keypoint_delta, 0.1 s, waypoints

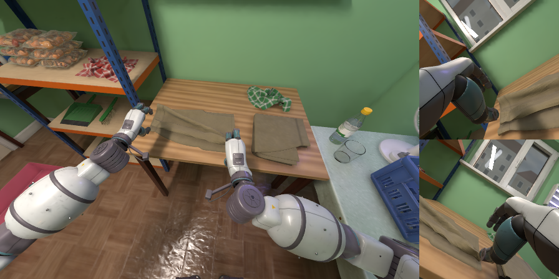R 83 495 353, 3 70 72, 4 -72 70, 58, tips 21 19 153, 30 97 154, 6 98 155. L -283 487 494, 2 69 72, -9 72 -69, 56, tips 21 -20 153, 30 -96 155, 6 -96 155. Base. Head 0 52. Camera 1386, 0 78 62, 100 0 0

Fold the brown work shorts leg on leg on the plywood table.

R485495525499522467501505505t500489500i500511500m500511500 L502494522497522465499505504t500511500i500489500m500489500 B500500500 E496499
